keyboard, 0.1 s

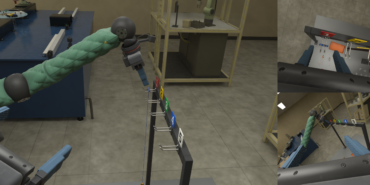R -157 250 342, 28 16 95, 88 35 -32, 110. L 40 408 941, 41 91 4, 11 0 -99, 55. Camera 1838, 2 45 89, 100 -5 0

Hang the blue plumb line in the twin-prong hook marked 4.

L> d6 f10
